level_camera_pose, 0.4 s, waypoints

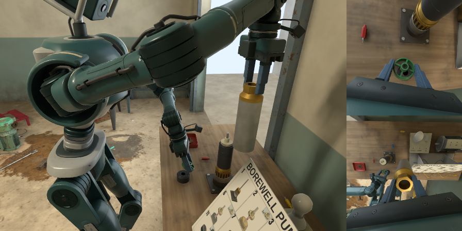R 207 182 551, 0 100 0, 31 0 -95, 40. L 67 575 728, 34 93 -16, -11 -13 -98, 51. Base. Camera 633, 0 44 90, 100 -1 0
R552546388500600500531500405040 L517644432534593484489487402051 B500500500

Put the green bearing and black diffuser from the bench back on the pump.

R552545388500600500531500405000 L516644431534590473459488409042 B499500500
